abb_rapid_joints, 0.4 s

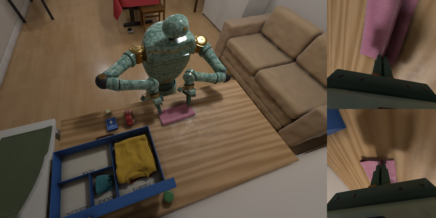R joints 112 56 -100 137 -148 87 148, 509 -181 795, 46 12 -88, -88 -2 -47, 3. L joints 91 23 -79 126 94 -128 52, 503 40 794, 47 -7 -88, -88 -7 -47, 3. Torso joints 135. Base. Camera 1031 -356 1677, -51 20 -84, 31 95 4
T_ROB_R: MoveAbsJ [112.0,56.2,-100.0,137.0,-147.7,86.7,148.2], vmax, fine, tool0;
T_ROB_R: g_MoveTo 2.6;
T_ROB_L: MoveAbsJ [90.8,23.1,-78.7,126.1,94.1,-127.7,52.2], vmax, fine, tool0;
T_ROB_L: g_MoveTo 3.3;
Set_torso [134.8];
Set_base [0.0,0.0,0.0];

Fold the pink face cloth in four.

T_ROB_R: MoveAbsJ [111.8,56.3,-100.7,138.8,-150.0,88.3,149.5], vmax, fine, tool0;
T_ROB_R: g_MoveTo 0.7;
T_ROB_L: MoveAbsJ [91.2,22.5,-79.9,126.7,94.4,-128.4,54.0], vmax, fine, tool0;
T_ROB_L: g_MoveTo 3.0;
Set_base [0.0,0.2,0.0];
